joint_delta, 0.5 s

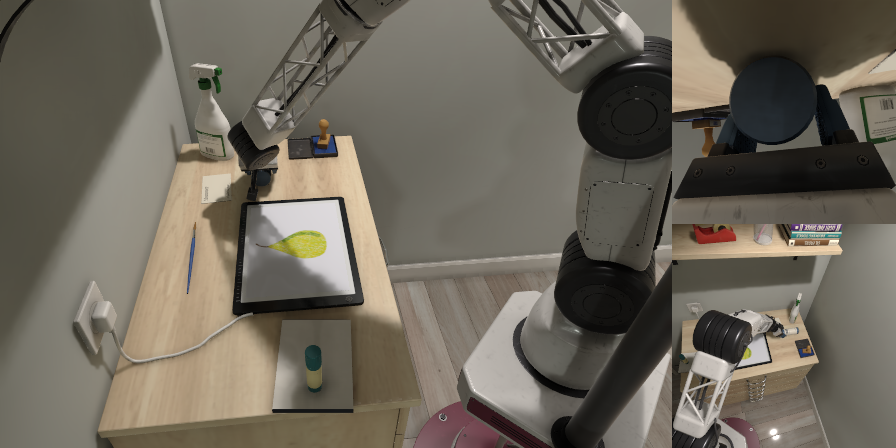R joints -11 12 33 97 -73 35 -62, 858 61 33, 47 -47 -75, 71 70 0, 58. Camera 29 765 712, 49 -60 -64, -78 -63 0

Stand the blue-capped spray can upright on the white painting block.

R500500500500500500500483
